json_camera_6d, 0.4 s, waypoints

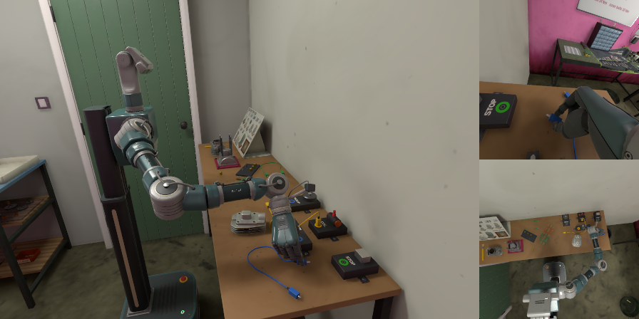R 178 288 751, 40 88 25, -22 36 -91, 2, tips 11 34 125, 16 59 127, 6 44 65, -10 42 58, -21 41 53. Base. Camera 581, -5 -94 -35
{"arm": {"position": [0.178, 0.288, 0.751], "rotation": [0.890, -0.303, -0.341, -0.224, 0.362, -0.905], "gripper": 0.002, "thumb": [0.011, 0.034, 0.125], "index": [0.016, 0.059, 0.127], "middle": [0.006, 0.044, 0.065], "ring": [-0.010, 0.042, 0.058], "little": [-0.021, 0.041, 0.053]}, "base": [0.000, 0.000, 0.000]}

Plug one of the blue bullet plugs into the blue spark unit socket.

{"arm": {"position": [0.179, 0.303, 0.755], "rotation": [0.764, -0.384, -0.519, -0.407, 0.337, -0.849], "gripper": 0.000, "thumb": [0.014, 0.045, 0.122], "index": [0.018, 0.045, 0.123], "middle": [0.006, 0.045, 0.064], "ring": [-0.010, 0.042, 0.058], "little": [-0.021, 0.041, 0.053]}, "base": [0.000, 0.000, 0.000]}
